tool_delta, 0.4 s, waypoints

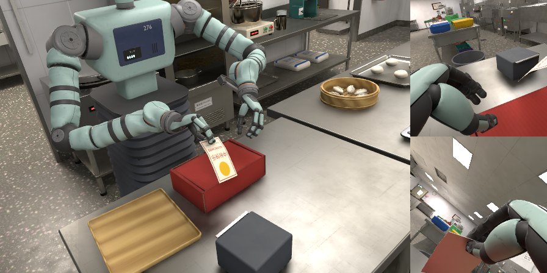R -29 415 712, 62 58 -53, 37 -81 -45, 0, tips 12 34 103, 17 41 105, 4 47 104. L 67 451 804, -41 78 -47, -63 14 76, 26, tips 12 -20 104, 18 -59 105, 3 -58 105. Base. Camera 591, -5 49 87, 99 10 0

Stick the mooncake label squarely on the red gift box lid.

R545466466493499500500t501506498i500494497m500499500 L500500500t500501500i500500500m500500500 B499499500
